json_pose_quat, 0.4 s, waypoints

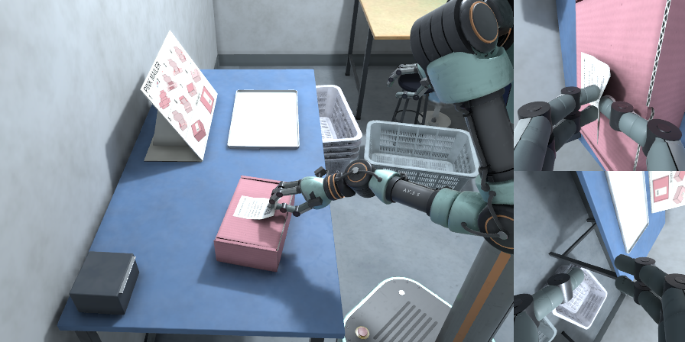R 401 -229 188, 72 26 -64, 61 22 77, 30, tips 0 -24 146, 12 23 147, -12 23 147. L 345 344 109, 71 47 -53, -44 -29 -85, 0, tips 0 7 145, 12 -7 146, -12 -7 146. Base. Camera -208 881 877, 58 -50 -65, -67 -74 -2
{"right": {"position": [0.401, -0.229, 0.188], "rotation": [0.242, 0.521, 0.742, 0.346], "gripper": 0.030, "thumb": [0.000, -0.024, 0.146], "index": [0.012, 0.023, 0.147], "middle": [-0.012, 0.023, 0.147]}, "left": {"position": [0.345, 0.344, 0.109], "rotation": [0.429, -0.771, 0.412, -0.229], "gripper": 0.000, "thumb": [0.000, 0.007, 0.145], "index": [0.012, -0.007, 0.146], "middle": [-0.012, -0.007, 0.146]}, "base": [0.000, 0.000, 0.000]}

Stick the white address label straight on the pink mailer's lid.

{"right": {"thumb": [0.000, -0.024, 0.145]}, "left": {"position": [0.348, 0.347, 0.112], "rotation": [0.359, -0.806, 0.430, -0.191], "gripper": 0.002, "thumb": [0.000, 0.011, 0.145], "index": [0.012, -0.010, 0.146], "middle": [-0.012, -0.011, 0.147]}}
